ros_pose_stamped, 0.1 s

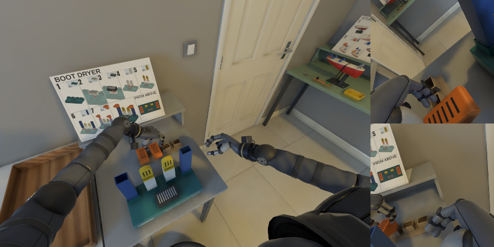R 452 -249 191, 22 78 -58, 96 -28 0, 28, tips 15 25 125, 24 68 126, 6 68 125, -10 40 66, -22 39 60. L 608 -27 103, 2 0 -100, -15 99 0, 51, tips 15 -15 124, 23 -81 126, 6 -80 126, -10 -40 66, -21 -39 60. Base. Camera 126 -26 750, 65 -23 -73, -33 -94 0
right_pose: {position: {x: 0.4520, y: -0.2493, z: 0.1908}, orientation: {x: -0.711, y: -0.533, z: -0.365, w: 0.277}}
right_gripper: {position: 0.0277}
right_thumb: {thumb_x: 0.0149, thumb_y: 0.0253, thumb_z: 0.1246}
right_index: {index_x: 0.0235, index_y: 0.0682, index_z: 0.1259}
right_middle: {middle_x: 0.0059, middle_y: 0.0679, middle_z: 0.1254}
right_ring: {ring_x: -0.0101, ring_y: 0.0402, ring_z: 0.0664}
right_little: {little_x: -0.0216, little_y: 0.0393, little_z: 0.0601}
left_pose: {position: {x: 0.6082, y: -0.0267, z: 0.1032}, orientation: {x: -0.077, y: 0.997, z: 0.001, w: 0.011}}
left_gripper: {position: 0.0507}
left_thumb: {thumb_x: 0.0152, thumb_y: -0.0147, thumb_z: 0.1243}
left_index: {index_x: 0.0235, index_y: -0.0806, index_z: 0.1256}
left_middle: {middle_x: 0.0059, middle_y: -0.0802, middle_z: 0.1255}
left_ring: {ring_x: -0.0099, ring_y: -0.0400, ring_z: 0.0662}
left_little: {little_x: -0.0209, little_y: -0.0392, little_z: 0.0596}
base: {forward: 0.0000, left: 0.0000, turn_left: 0.000}

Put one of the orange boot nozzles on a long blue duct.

right_pose: {position: {x: 0.4518, y: -0.2492, z: 0.1908}, orientation: {x: -0.711, y: -0.533, z: -0.366, w: 0.277}}
right_gripper: {position: 0.0282}
right_thumb: {thumb_x: 0.0148, thumb_y: 0.0255, thumb_z: 0.1246}
right_index: {index_x: 0.0229, index_y: 0.0678, index_z: 0.1259}
right_middle: {middle_x: 0.0061, middle_y: 0.0673, middle_z: 0.1254}
right_ring: {ring_x: -0.0102, ring_y: 0.0402, ring_z: 0.0665}
right_little: {little_x: -0.0209, little_y: 0.0394, little_z: 0.0593}
left_pose: {position: {x: 0.6085, y: -0.0268, z: 0.0953}, orientation: {x: -0.077, y: 0.997, z: 0.001, w: 0.012}}
left_gripper: {position: 0.0525}
left_thumb: {thumb_x: 0.0153, thumb_y: -0.0130, thumb_z: 0.1243}
left_index: {index_x: 0.0235, index_y: -0.0805, index_z: 0.1256}
left_middle: {middle_x: 0.0059, middle_y: -0.0806, middle_z: 0.1256}
left_ring: {ring_x: -0.0099, ring_y: -0.0401, ring_z: 0.0665}
left_little: {little_x: -0.0206, little_y: -0.0393, little_z: 0.0599}
